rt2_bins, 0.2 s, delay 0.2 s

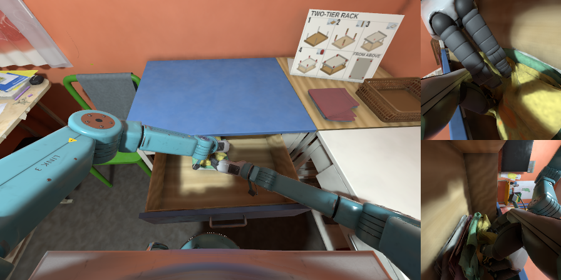R 478 -34 693, 73 32 -60, -9 92 39, 26, tips 15 26 124, 21 66 126, 4 66 125. L 563 -28 691, 68 20 -71, -6 97 22, 0, tips 14 -43 122, 23 -57 125, 3 -56 125. Base. Head 0 55. Camera 165 0 1291, 57 0 -82, 0 -100 0

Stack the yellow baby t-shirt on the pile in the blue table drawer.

0 124 120 129 126 138 123 176 128 128 128 128 128 128 128 128 128 128 128 128 128 128 128 255 128 128 128 128 128 128 128 128 128 128 128 128 128 128
